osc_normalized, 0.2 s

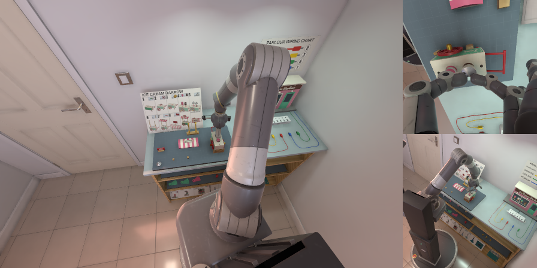R 541 -192 127, 2 -1 -100, 90 -43 2, 5, tips 0 -17 158, 30 110 168, 0 11 160, -30 110 168. Base. Head -21 52. Camera 11 129 882, 58 -23 -78, -36 -93 0

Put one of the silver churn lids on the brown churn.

[0.002, -0.001, -0.018, 0.000, 0.000, 0.000, 1.00, 0.000, 0.000, 0.000, 0.000, 0.000, 0.000, 0.000, 0.000, 0.000, 0.000, 0.000, 0.000, 0.000, 0.000, 0.000, 0.000, 0.000]
